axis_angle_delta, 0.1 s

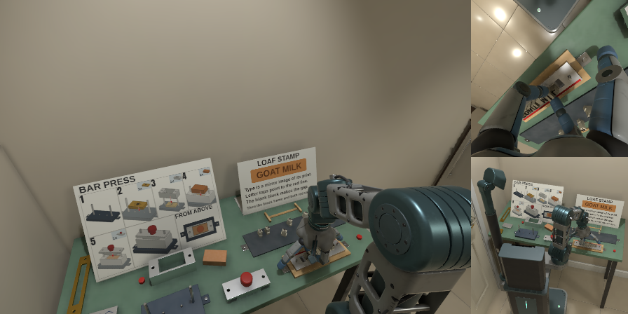R 300 -311 827, 7 -13 -99, 99 -11 8, 12, tips 0 -16 157, 112 0 147, 0 15 157, -111 0 148. Base. Camera 19 120 1474, 74 -41 -53, -48 -88 0

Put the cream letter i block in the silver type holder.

position: 0.2 -0.4 -0.3; rotation: 0.87 0.49 0.00 4.7; gripper: 0.0; thumb: 0.0 0.2 -0.1; index: 0.0 0.0 0.0; middle: 0.0 -0.4 -0.2; ring: 0.0 0.0 0.0
